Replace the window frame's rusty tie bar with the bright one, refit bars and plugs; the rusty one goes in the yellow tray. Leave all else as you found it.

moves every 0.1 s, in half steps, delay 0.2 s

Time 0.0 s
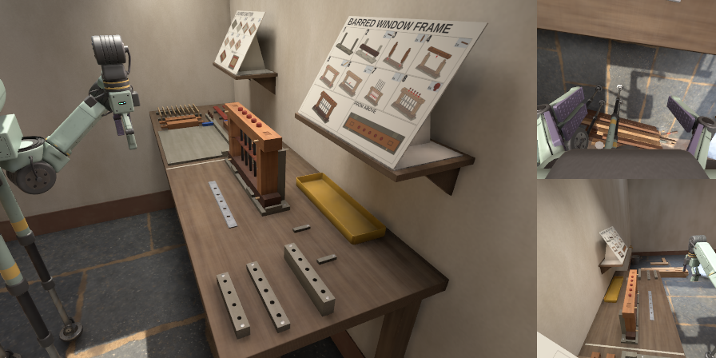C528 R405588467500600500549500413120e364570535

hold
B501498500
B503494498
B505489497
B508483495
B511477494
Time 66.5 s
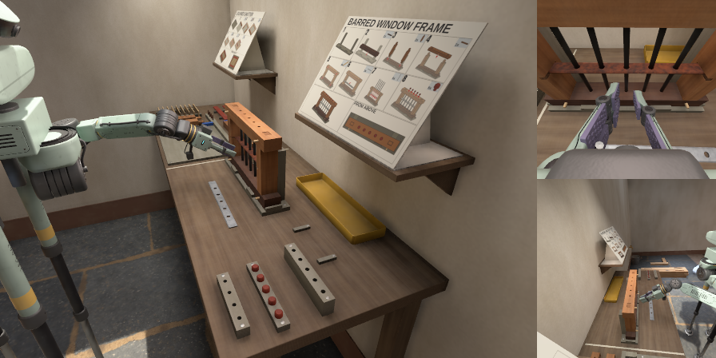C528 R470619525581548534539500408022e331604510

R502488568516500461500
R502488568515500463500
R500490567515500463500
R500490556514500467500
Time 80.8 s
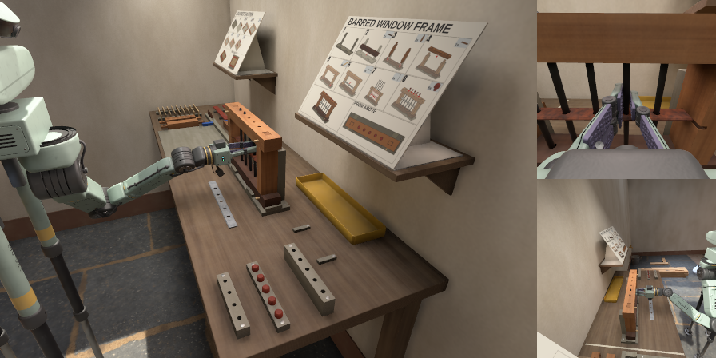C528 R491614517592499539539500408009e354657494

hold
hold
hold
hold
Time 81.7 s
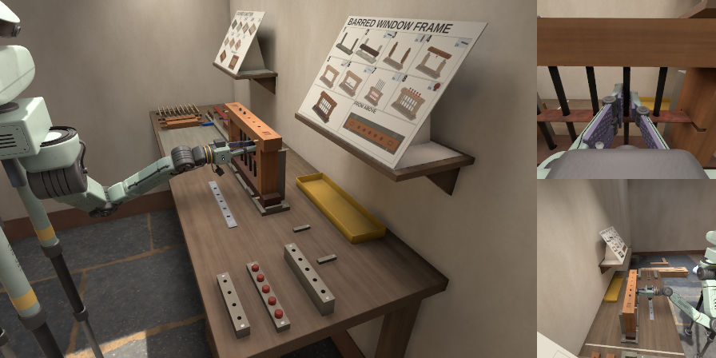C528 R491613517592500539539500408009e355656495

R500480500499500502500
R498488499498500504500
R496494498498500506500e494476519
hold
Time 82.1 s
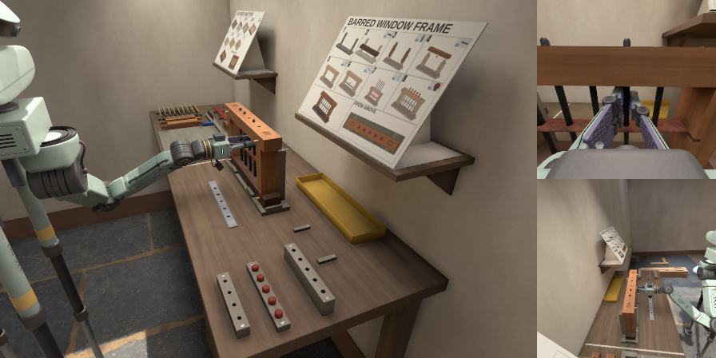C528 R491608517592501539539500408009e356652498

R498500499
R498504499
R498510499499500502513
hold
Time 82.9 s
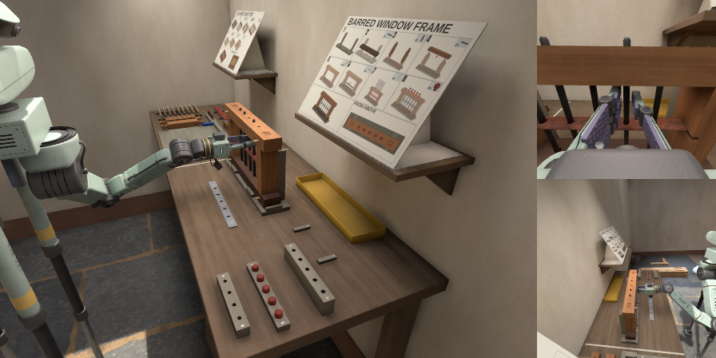C528 R490608516592503539539500408022e355651499

R498502499
R483504493
R472506484
R475510470501500498500
R493516458
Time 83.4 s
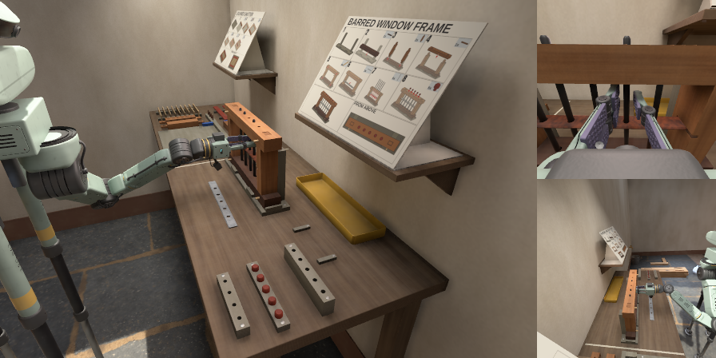C528 R488609515592503539539500408022e352652498

R512522451502500496500
R521522448
R529518467501500498500
R531510487
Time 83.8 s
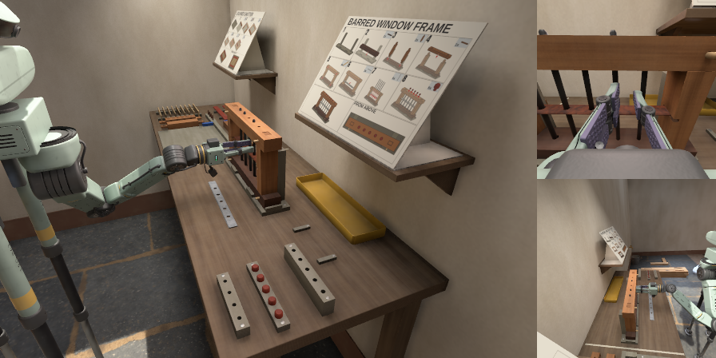C528 R487613507592501539539500408022e355661491

R533504503e526498511
R528500510e521492513
R518500508e511494509
hold
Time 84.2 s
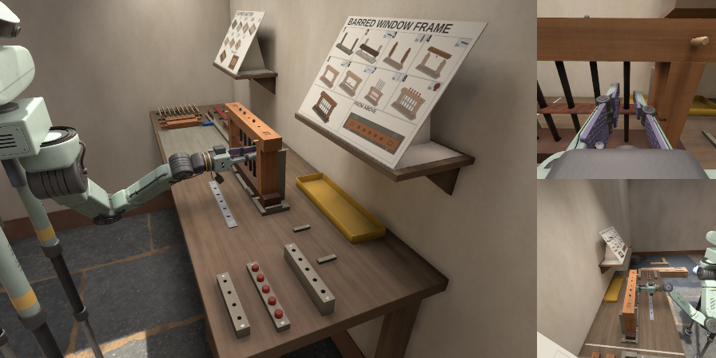C528 R494614504592500539539500408022e361661491

hold
R500500500501500498478
R500500500
R500500500500500500500
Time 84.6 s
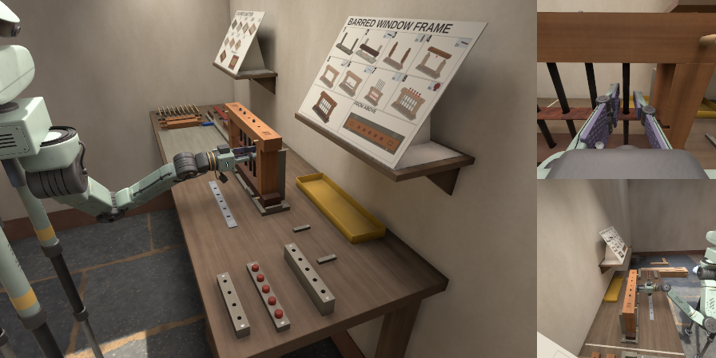C528 R495615505592500539539500408022e362661491

hold
hold
hold
hold
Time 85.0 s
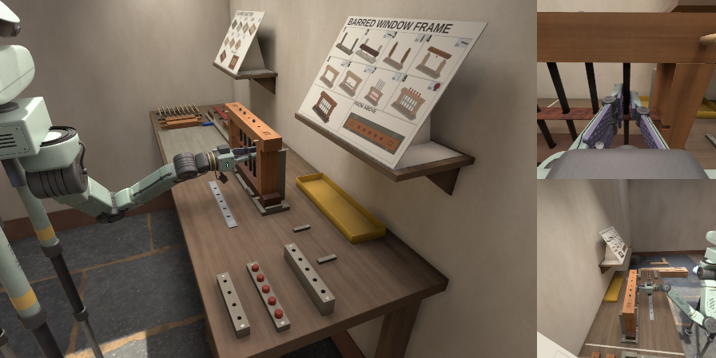C528 R495615505592500539539500408009e362661491

hold
hold
hold
R500492500
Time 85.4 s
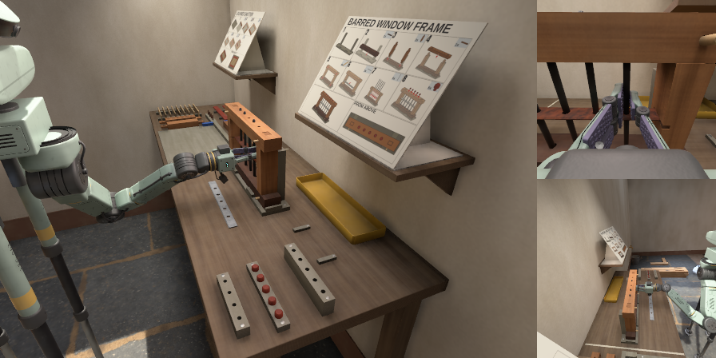C528 R495615505592500539539500408009e362661491

R500482500
R500474500
R498472499
R498474499
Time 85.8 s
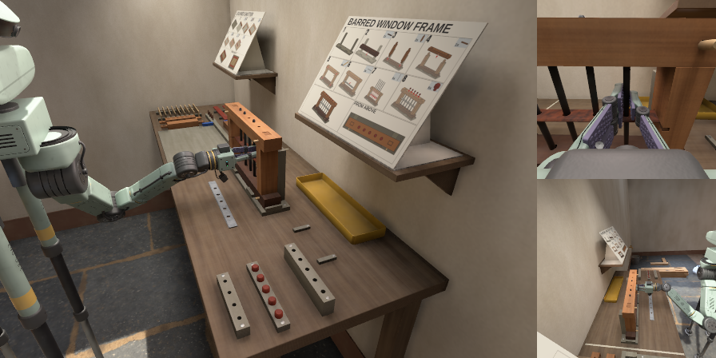C528 R495612505592500539539500408009e363659493

R500478500
R498486499498500504500
R496496498498500506500
hold
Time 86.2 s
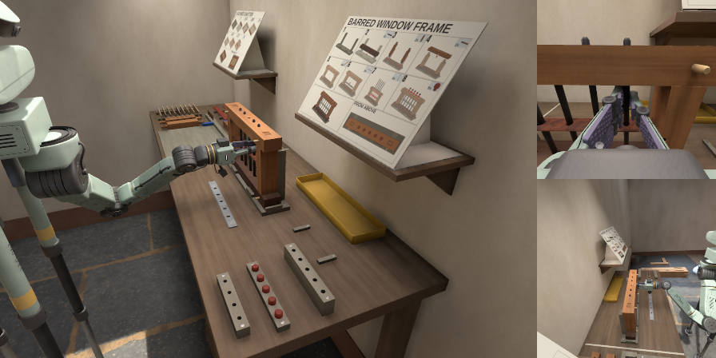C528 R495608505592500539539500408009e365656496

R498500499499500502500
R498504499
R498508499499500502513
R498510499
hold
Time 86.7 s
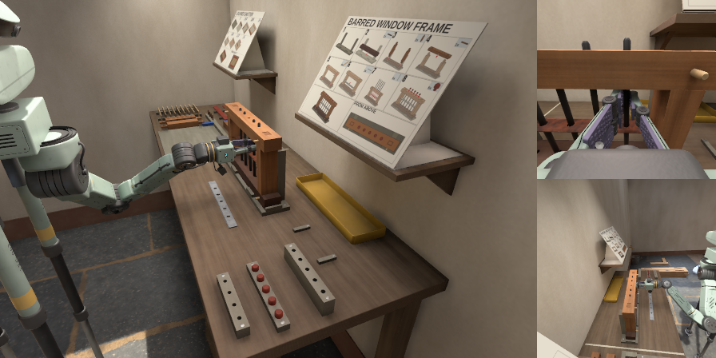C528 R495607505592502539539500408009e365656497

hold
R498500499
R480502492e481500499
R459502483
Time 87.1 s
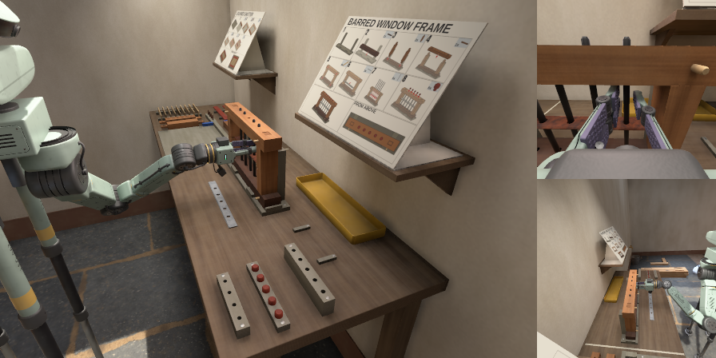C528 R495609505592503539539500408022e364656496

R443496476498500504500
R439488475497500507500
R453474483493500517500
R473460491489500526500
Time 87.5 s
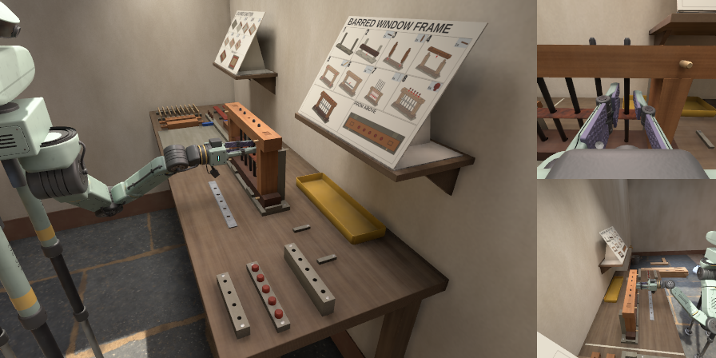C528 R486608501592504539539500408022e356657495

R488446493486500533500e536374597
R490440494485500535500e545354590
R489436495485500535500
R491438496485500537500
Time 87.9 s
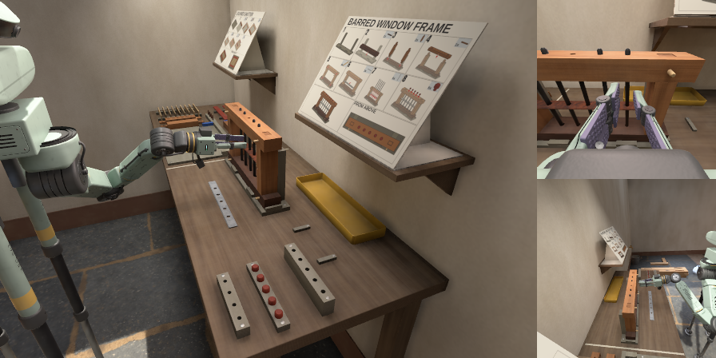C528 R480600499589524538539500408022e361634511

R492440494485500537500
R492438494485500537500e545376527
R491442496485502537500e544386514
R494446498485502537500
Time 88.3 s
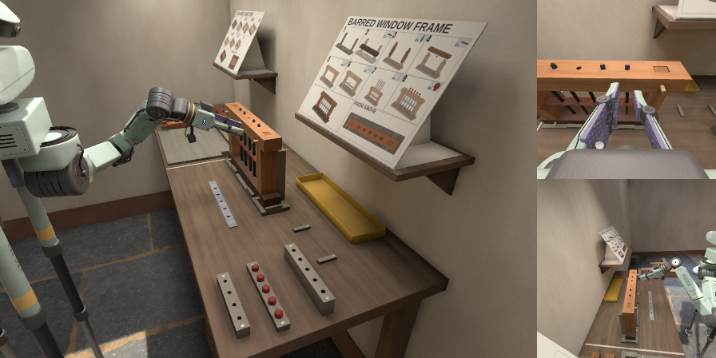C528 R478587498580550534539500408022e372607520

R506460502485502537500e540396497
R519476506485500537500e530392491
R530492512487502536500e521394485
R539504516487502536500e534414481
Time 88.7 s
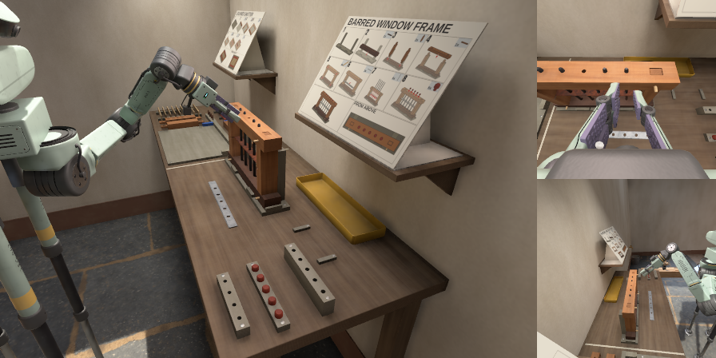C528 R478577498564573526538500407022e380585520

R540510519485502535500e550432478
R543512518485502535500e555436473
R543510518488504534500e567446469
R542510519487504536500e581464466
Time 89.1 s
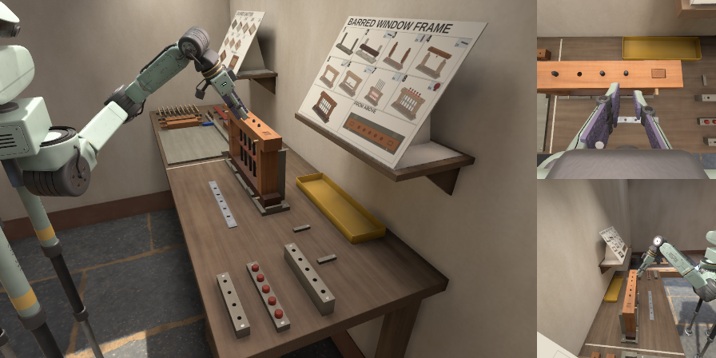C528 R486578501542589517537500407022e389569515

R543512518487502536500e591476462
R543512518488502534500e594480457
R531510513492502525500e574486461
R521508511495502517500
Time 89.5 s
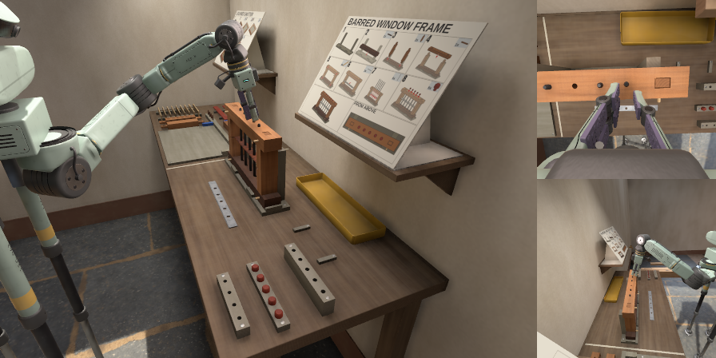C528 R495580505518598507534500406022e407562507

R510504506498500510500
hold
hold
R500500500501500498500
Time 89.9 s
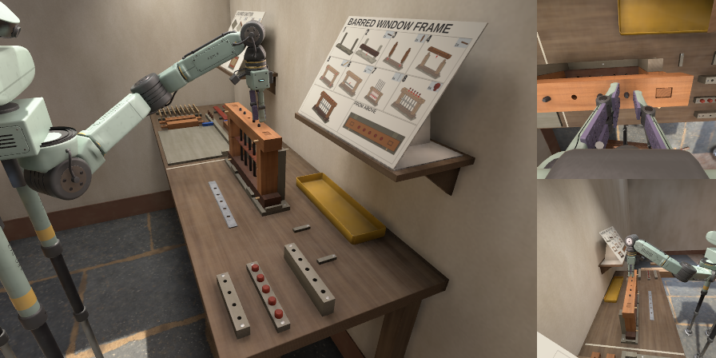C528 R499581507506600502533500406022e415561502

R500502500
R500510500499500502500
R500518500498500506500
R500522500497500507500
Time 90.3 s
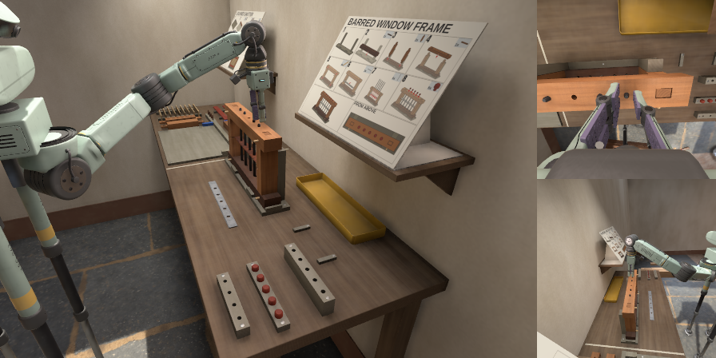C528 R499581507507600502533500406022e415562503

R500520500498500506500
R500514500
hold
hold
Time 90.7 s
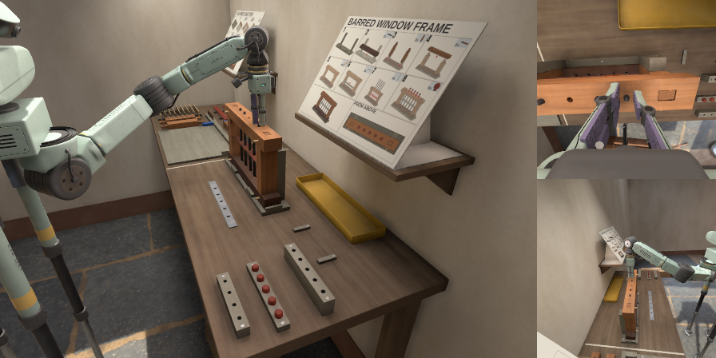C528 R499585507502600501533500406022e416564503

R500498500500500500478
hold
hold
hold
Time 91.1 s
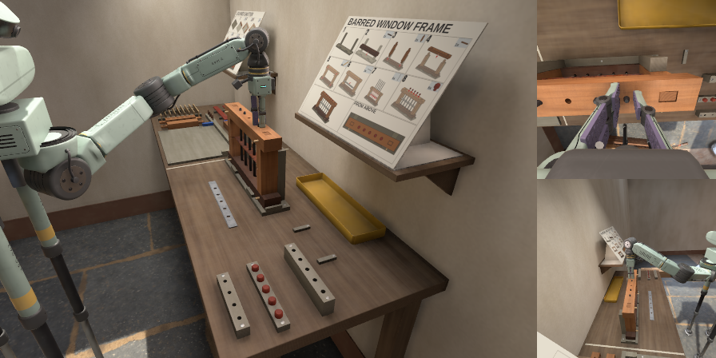C528 R499586507502600501533500406017e416564503

hold
hold
hold
hold
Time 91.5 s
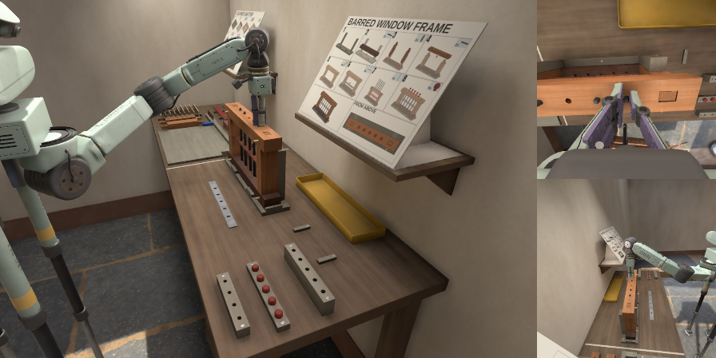C528 R499586507502600501533500406009e416564503

hold
hold
R500498500
R500494500
R500486500502500496500
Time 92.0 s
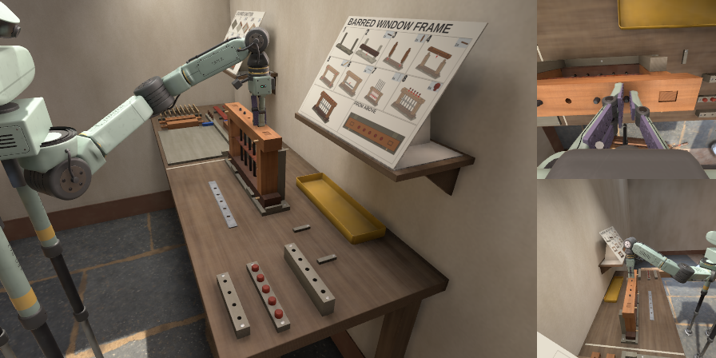C528 R499585507502600501533500406009e416564503

R499478497503500493500
R498466499505500489500
R498454499506500485500e478476502
R498444499505500483500e473472502
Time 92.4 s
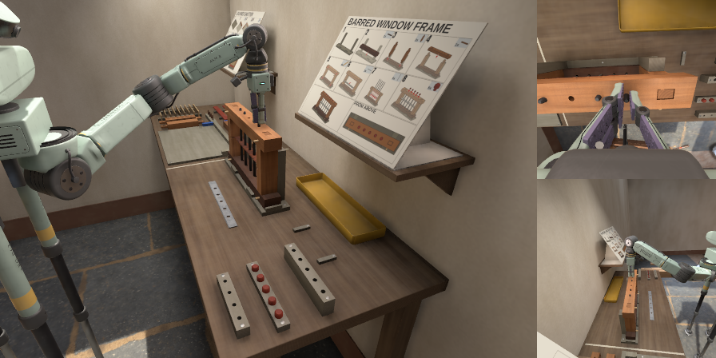C528 R498581506506600503533500406009e414562503

R496438498507500479500
R498436499507500479500
R498434499507500479500
R496430498507500479500
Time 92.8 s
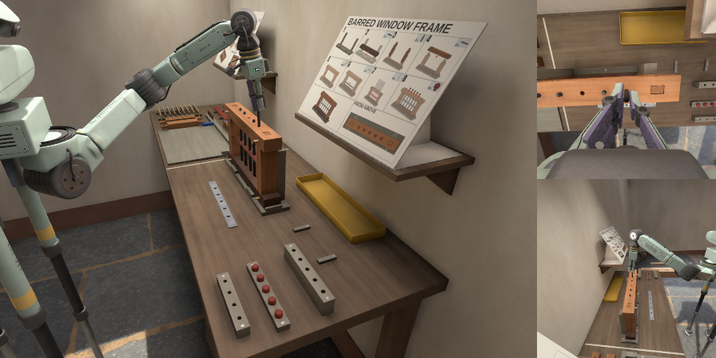C528 R498569506520598507533500406009e409557503

R496424498507500477500e472470495
R496420498509500478500e475466492
R496420498508500480500e480468490
R498420499506500481500e486470486
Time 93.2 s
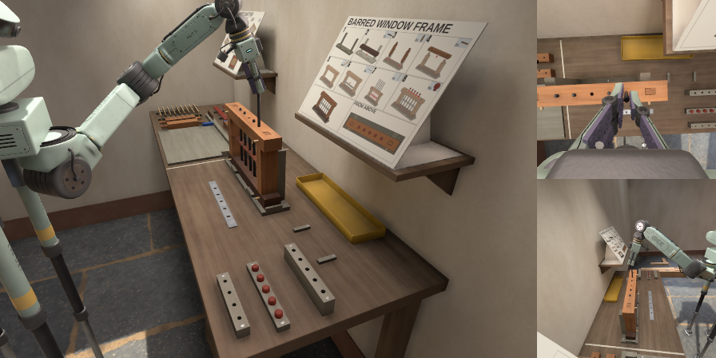C528 R497554506534593512533500406009e404551502

R497420501505500483500e491468481
R498420499505500487500e500464474
R499420497504500491500e511464468
R500438489502500494500e520476473
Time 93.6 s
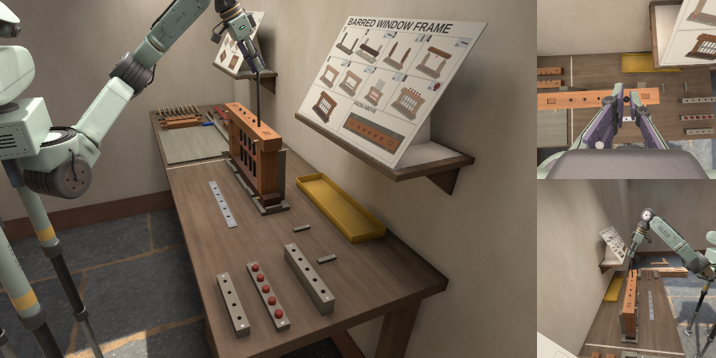C528 R497537506545588516533500406009e402544498

R502460475e523490481
R505480446e518498488
R506498418e512500492
R507504395500502500500e515500491
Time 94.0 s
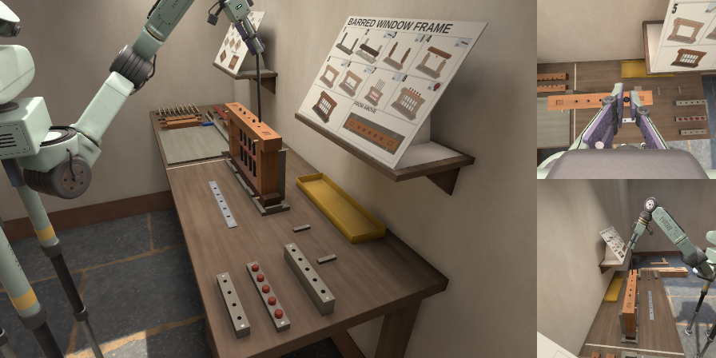C528 R497528500547587516533500406009e407541494

R505506388e523500486
R507506384500504500500
R510510387
R512516386
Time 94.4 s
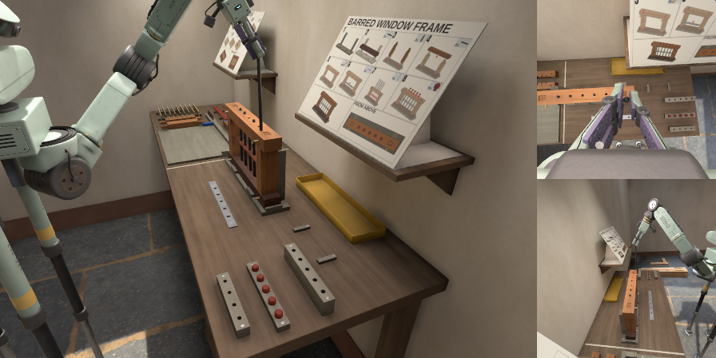C528 R498529478548586516532500405009e411541491

R517528390
R522540394
R527550399
R529556404498498499500
